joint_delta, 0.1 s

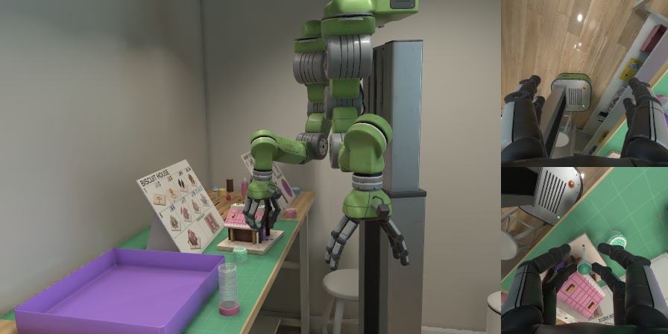R joints -50 -32 59 76 124 134 148, 307 27 101, 6 -10 -99, 86 51 0, 40, tips 18 -28 147, 18 28 147, -18 18 149, -18 -19 149. L joints 80 -44 75 78 126 140 -134, 132 494 156, 0 0 -100, 100 1 0, 126, tips 18 74 147, 18 -74 147, -18 -74 147, -18 74 147. Torso joints 804. Base. Camera 428 1319 496, -7 -98 -16, -100 8 -3

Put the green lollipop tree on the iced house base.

R497501492502501491509501i500501500m500489497r500511497 B500500500
